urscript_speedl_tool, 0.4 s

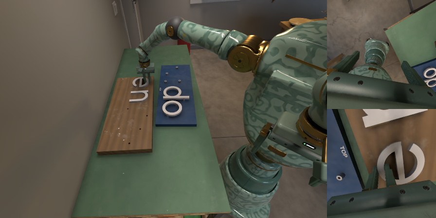R -147 647 876, -1 100 -2, -100 -1 -2, 17. L 251 364 161, 0 100 0, -75 0 66, 110. Base. Camera 698, -4 73 69, 100 6 0

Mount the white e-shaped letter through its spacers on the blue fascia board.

speedl(in_tool([0.001, 0.001, -0.045, 0.00, 0.00, 0.00]), a=5) # right
rq_move(255) # right
speedl(in_tool([0.000, 0.000, 0.000, 0.00, 0.00, 0.00]), a=5) # left
rq_move(0) # left
set_base([0.000, 0.000, 0.000])
